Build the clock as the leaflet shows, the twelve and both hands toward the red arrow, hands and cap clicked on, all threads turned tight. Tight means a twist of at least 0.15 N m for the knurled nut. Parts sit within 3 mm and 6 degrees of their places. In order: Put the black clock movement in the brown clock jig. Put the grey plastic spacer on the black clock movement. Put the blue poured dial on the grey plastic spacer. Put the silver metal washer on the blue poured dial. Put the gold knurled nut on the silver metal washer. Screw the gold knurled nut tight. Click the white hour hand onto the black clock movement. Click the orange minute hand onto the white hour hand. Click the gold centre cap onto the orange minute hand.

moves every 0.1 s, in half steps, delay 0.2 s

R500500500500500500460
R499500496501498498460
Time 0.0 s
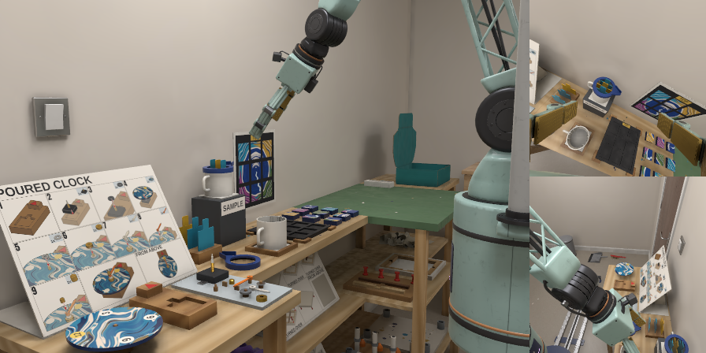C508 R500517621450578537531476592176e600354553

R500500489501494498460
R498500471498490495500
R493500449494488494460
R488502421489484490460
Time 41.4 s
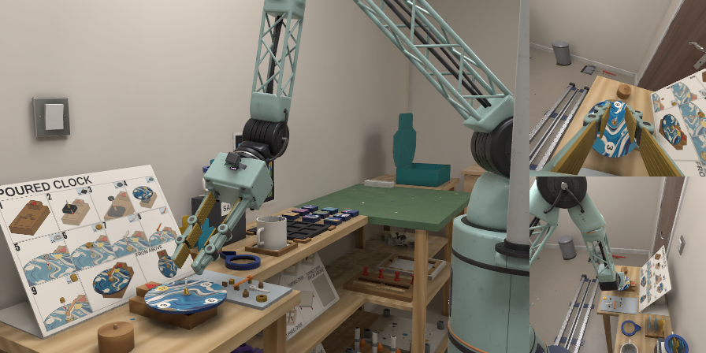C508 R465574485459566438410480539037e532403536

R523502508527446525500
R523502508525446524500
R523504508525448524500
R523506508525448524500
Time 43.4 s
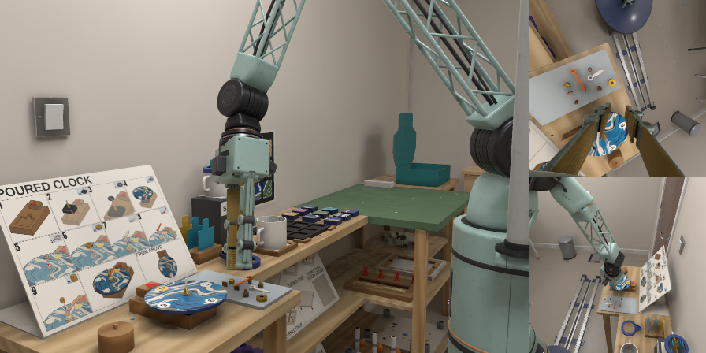C508 R488578495499594467559474424037e544394525

R519510507516440514500
R519510507515440512500
R516512508516440510500
R517514506516440510500
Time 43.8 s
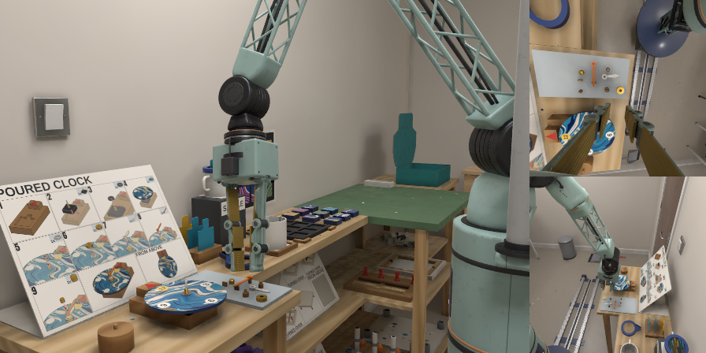C508 R492580496501597477589488456037e545393520

R517516506514438509500
R515516505514438509500
R512516507512438507500
R511516504512438507500
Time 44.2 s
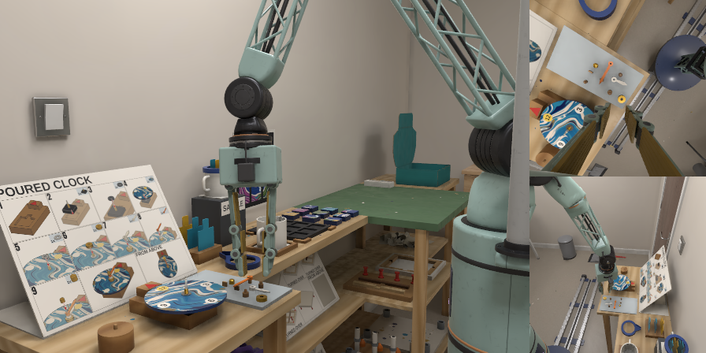C508 R495583497502599486600497495037e545393515

R509520503511438506500
R509520503511440506500
R505518504511442504500
R502514501508454503500
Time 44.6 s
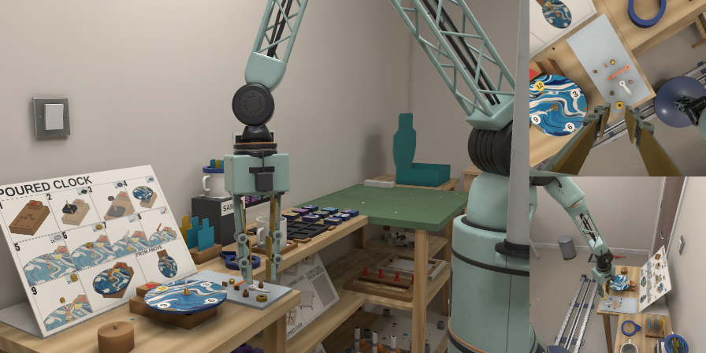C508 R497587498501600495591501541037e544395511

R500510500506470502500
R502506501502486501500
hold
hold
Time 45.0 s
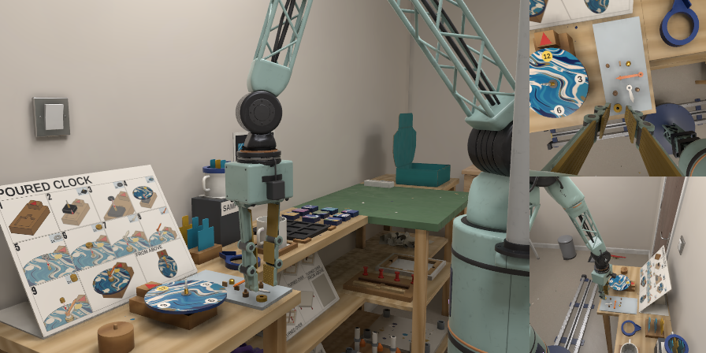C508 R498590499500600500574500567037e542396508

R500500500
hold
R500504500
R500506500
R500514500502500501500
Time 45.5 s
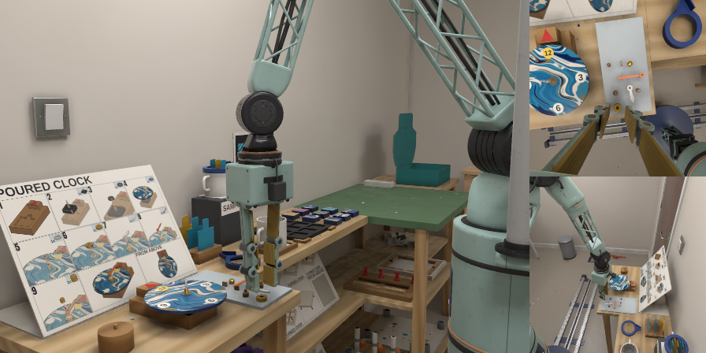C508 R498590499500600500574500567037e542396508

R500518500
R499522497
R500520500
R500516500
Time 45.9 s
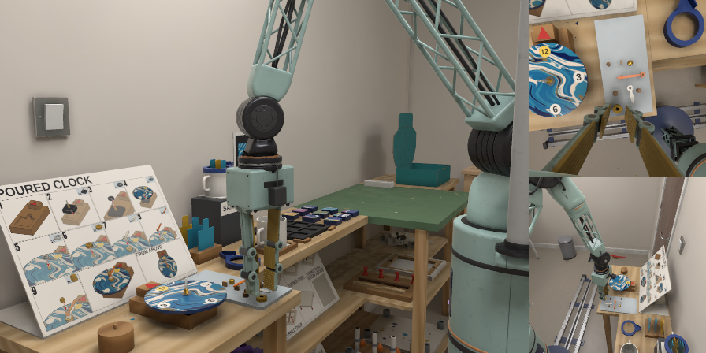C508 R498594499500600500574500567037e539399507

R500512500
hold
hold
hold
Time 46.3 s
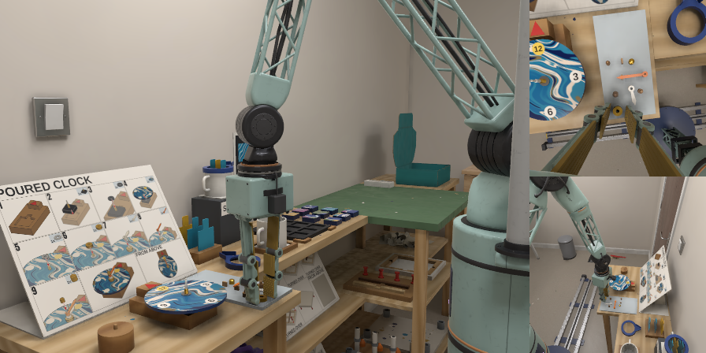C508 R498596499500600501574500567037e537401506

R500500500500500500463
hold
hold
hold
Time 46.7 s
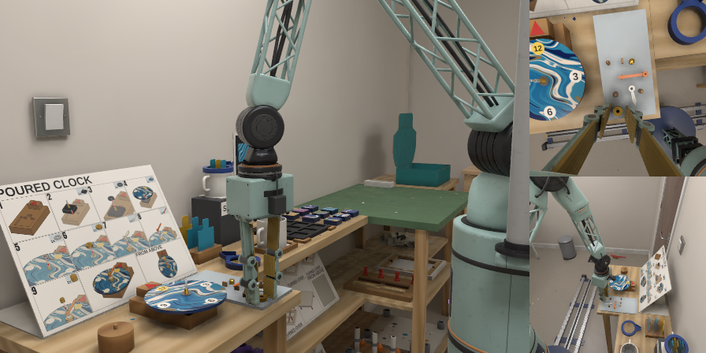C508 R498596498500600500574500567025e537401506

hold
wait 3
R500492500
R500478500
R496454499
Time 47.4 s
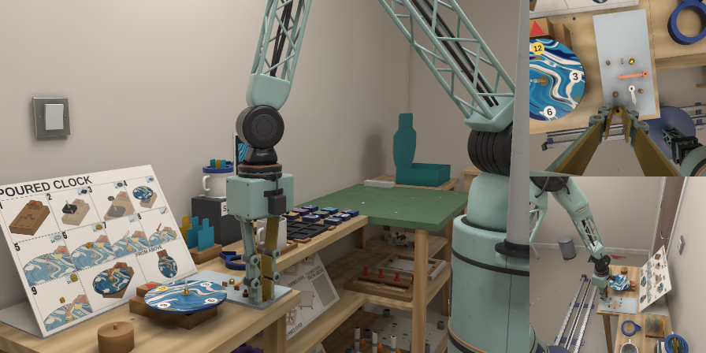C508 R498596499500600501574500567021e538400506

R487434495
R466426483
R444430473
R421450465
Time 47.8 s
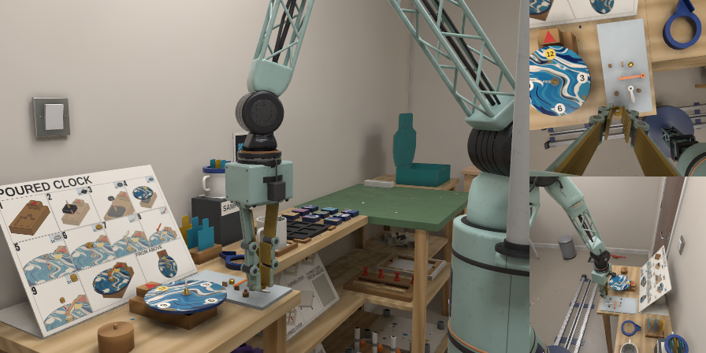C508 R495583497499600500574501567021e547393508

R408468460
R401482456
R406490455
R418498462
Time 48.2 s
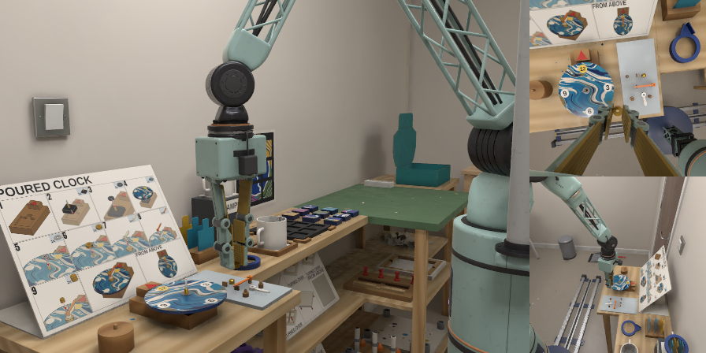C508 R479575490502600501574498567021e544395505

R434508470
R459512483
R479512492
R494506498
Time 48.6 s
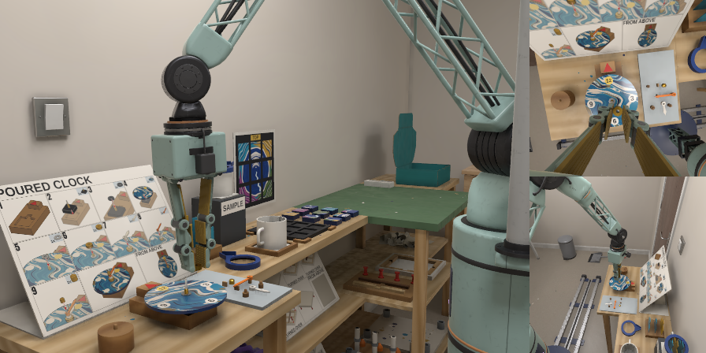C508 R463574482502600501574498567021e537402501

hold
R500502500
hold
hold
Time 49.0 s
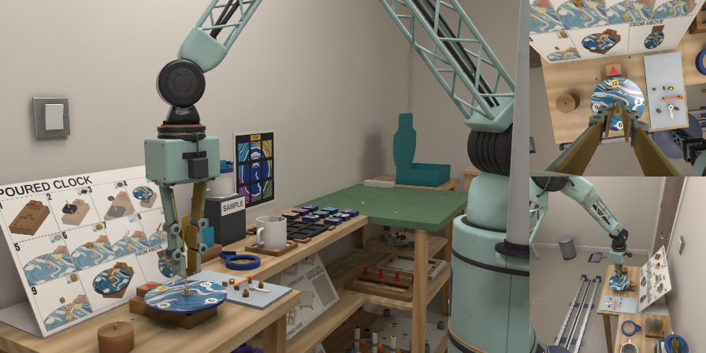C508 R462576482500600500574500567021e537402501

hold
R499502502
R497504501
R497510503
R497514503
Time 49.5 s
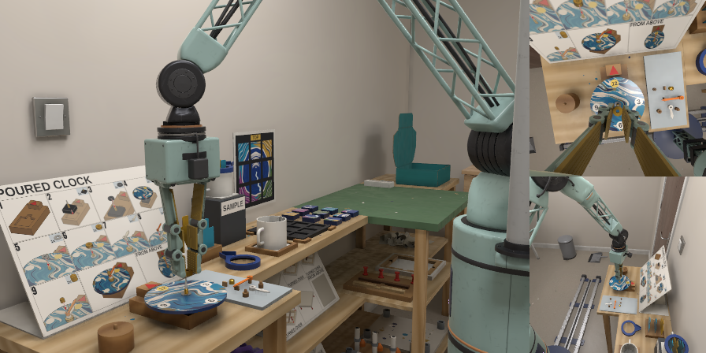C508 R462576482500600501574500567021e536402501

R497516503499500502500
R499516502
R500518500
R500518500
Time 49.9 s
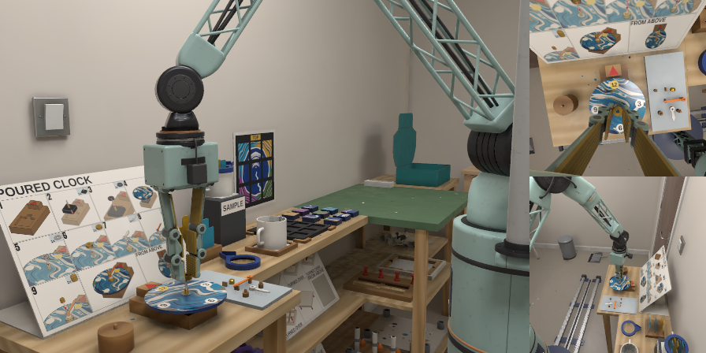C508 R461580483500600500574500567021e534404501

R500518500
R500518500
R500514500
R500508500
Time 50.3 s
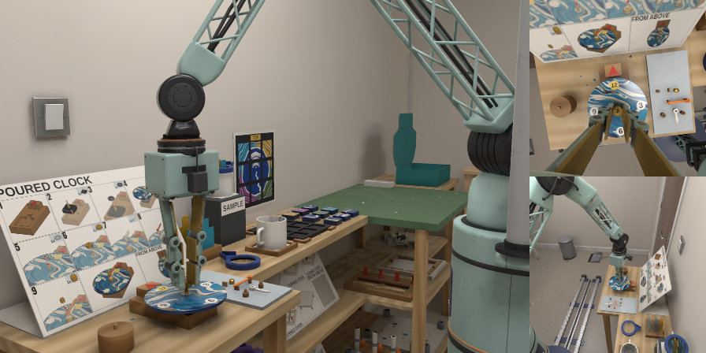C508 R461584483500600500574500567021e532406500

hold
hold
R500502500500534500500
R500502500500568500500
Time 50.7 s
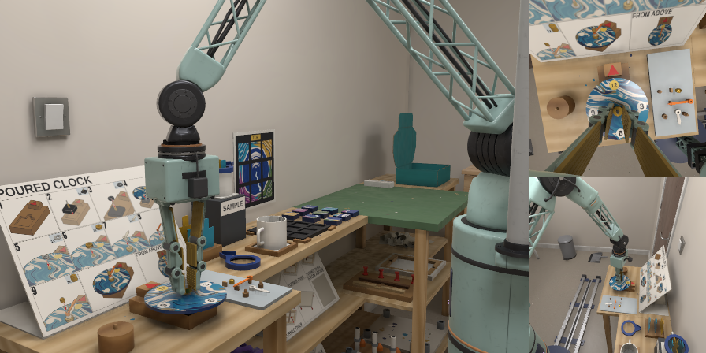C508 R461585483500600500574500567021e531407500

R500502500500580500500
R500502500500582500500
R500502500500582500500
R500502500500580500500
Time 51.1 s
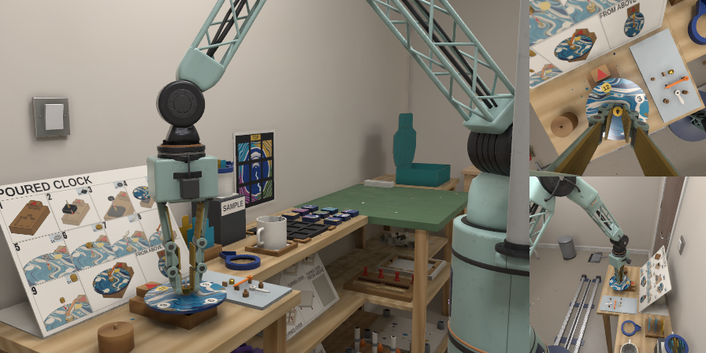C508 R461585483500600500597500525021e531407500

R500502500500580500500
R500502500500580500500
R500502500500582500500
R500502500500582500500
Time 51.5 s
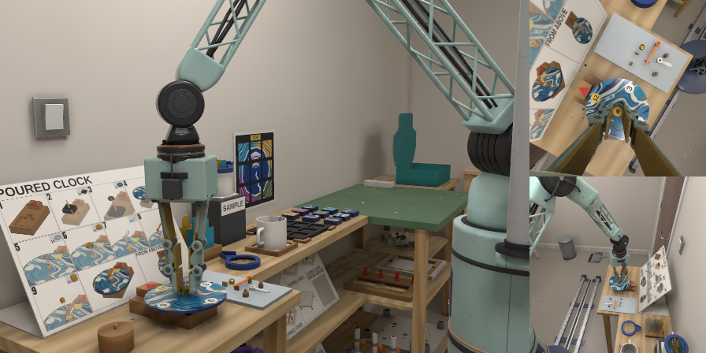C508 R461585483500600500594500465021e531407500

R500502500500580500500
R500502500500582500500
R500502500500584500500
R500502500500584500500
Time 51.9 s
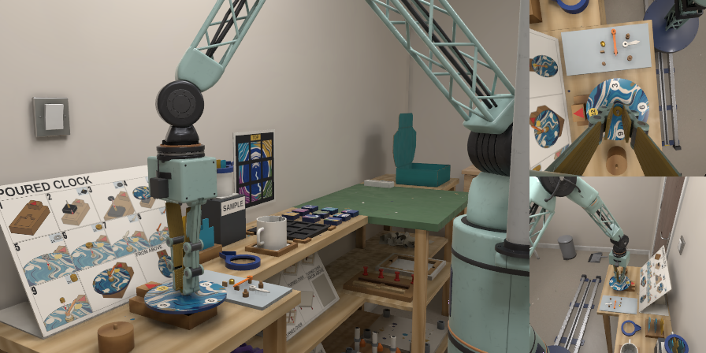C508 R461585483500600500550500413021e531407500

R500502500500582500500
R500502500500582500500
R500502500500582500500
R500502500500582500500
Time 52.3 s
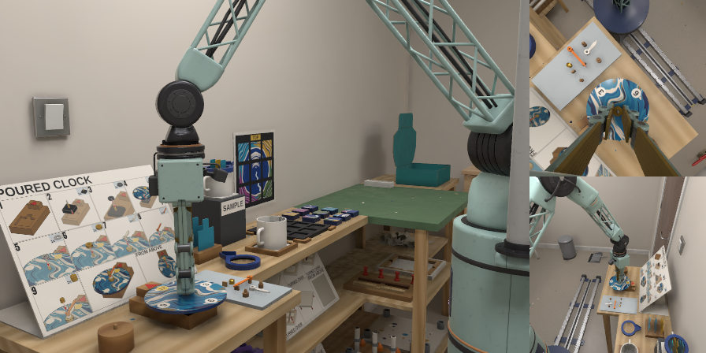C508 R461585483500600500489500401021e531407500

R500502500500580500500
R500502500500580500500
R500502500500580500500
R500502500500580500500
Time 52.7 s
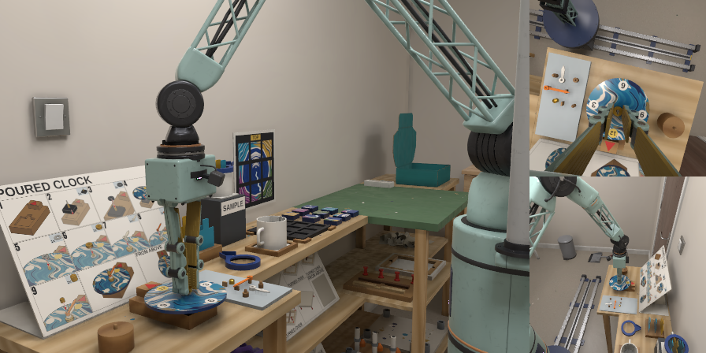C508 R461585483500600500434500425021e531407501

R500502500500580500500
R500502500500582500500
R500502500500580500500
R500502500500580500500
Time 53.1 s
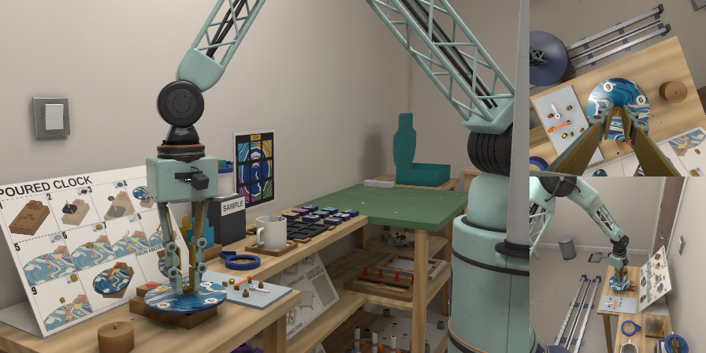C508 R461585483500600500405500469021e531407501

R500502500500580500500
R500502500500580500500
R500502500500580500500
R500502500500580500500
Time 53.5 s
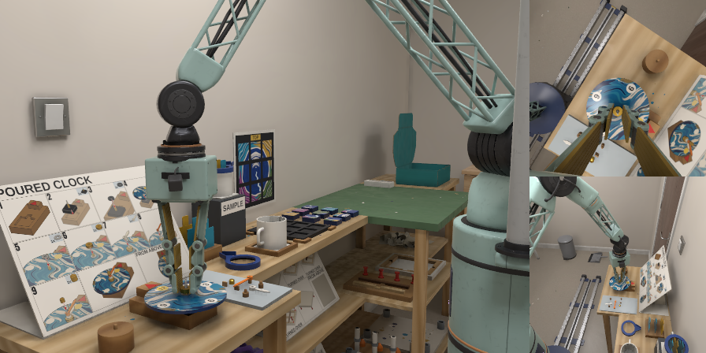C508 R461585483500600500404500529021e531407501

R500502500500580500500
R500502500500578500500
R500502500500554500500
hold
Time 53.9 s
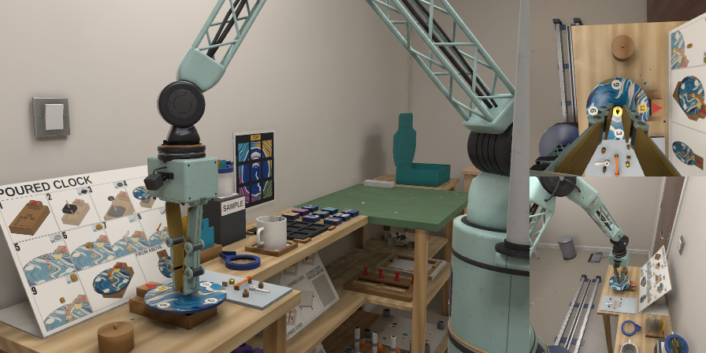C508 R461585483500600500444500583021e531407501

hold
hold
R500502500500500500511
hold
hold
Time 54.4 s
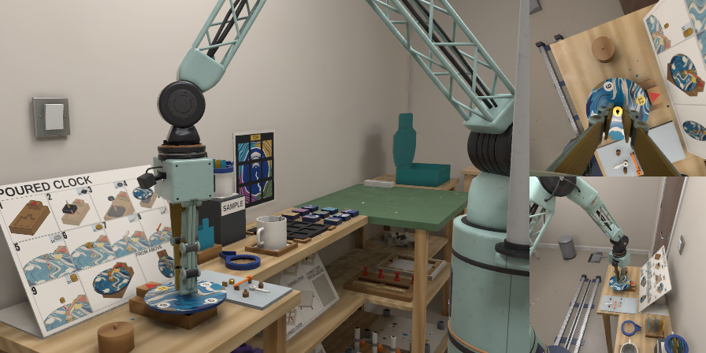C508 R461585483500600500453500588021e531407501

hold
hold
hold
R500498500500486500500
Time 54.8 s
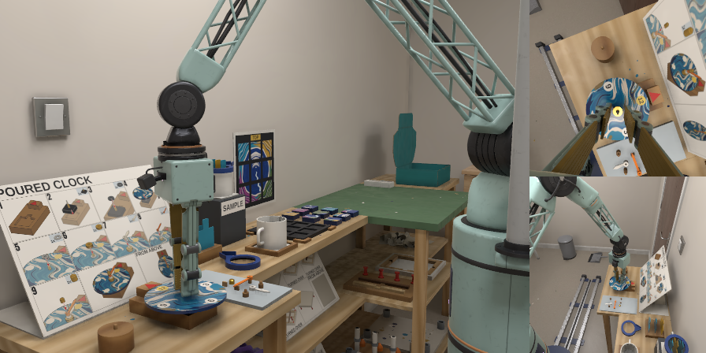C508 R461585483500600500452500588033e531407500

R500498500500456500500
R500500500500430500500
R500502500500420500500
R500500500500418500500
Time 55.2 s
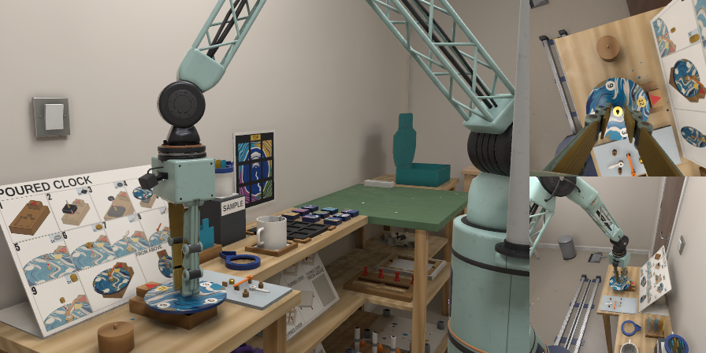C508 R461585483500600500435500576033e531407501

R500498500500420500500
R500500500500420500500
R500500500500420500500
R500500500500420500500
